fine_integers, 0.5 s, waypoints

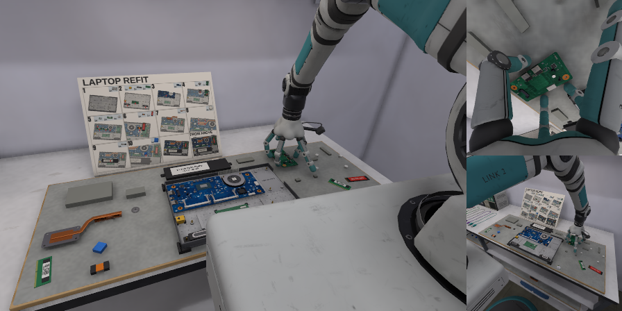R 683 -171 31, 0 -1 -100, -8 100 -1, 79, tips 0 -47 147, 112 -37 130, 28 38 147, -28 38 147, -110 -35 132. Base. Camera -2 248 501, 81 -27 -52, -29 -96 5
68317,-17132,3090,-1244,31371,-108,7855,0,-4718,14675,11247,-3654,12956,2782,3824,14675,-2795,3822,14666,-10996,-3542,13190,0,0,0

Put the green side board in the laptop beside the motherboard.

68319,-17134,3092,-1245,31370,-108,4462,0,-3452,14596,11191,-3602,13009,2068,2902,14636,-2086,2865,14629,-11245,-3642,12942,0,-17,0
